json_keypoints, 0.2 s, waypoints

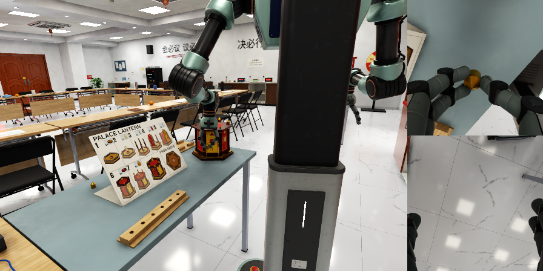R 453 -320 969, 0 0 -100, 0 100 0, 126, tips 0 -75 146, 12 74 147, -12 74 147. L 250 361 888, -3 6 -100, 10 -99 -6, 9, tips 0 13 144, 12 -14 146, -12 -12 146. Base. Camera -810 184 1249, 94 18 -28, 17 -98 -3
{"right": {"points": [453.3, -319.7, 1088.6, 453.1, -392.8, 968.7, 453.1, -246.7, 968.6], "thumb": [0.0, -74.9, 145.6], "index": [11.5, 73.7, 146.7], "middle": [-11.5, 73.7, 146.7]}, "left": {"points": [253.7, 353.9, 1008.1, 251.9, 346.8, 887.5, 249.0, 375.4, 889.2], "thumb": [0.0, 12.9, 144.3], "index": [11.5, -13.7, 146.1], "middle": [-11.5, -12.3, 145.7]}, "base": [0.0, 0.0, 0.000]}

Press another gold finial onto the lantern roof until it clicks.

{"right": {"points": [453.2, -319.9, 1088.6, 452.9, -392.8, 968.6, 452.9, -246.7, 968.7], "index": [11.5, 73.6, 146.8], "middle": [-11.5, 73.6, 146.8]}, "left": {"points": [297.1, 336.4, 1042.2, 295.4, 334.9, 921.8, 291.0, 354.3, 923.3], "thumb": [0.0, -6.1, 135.4], "index": [11.5, 2.2, 139.2], "middle": [-11.5, 1.7, 139.7]}, "base": [-0.1, -0.1, 0.000]}
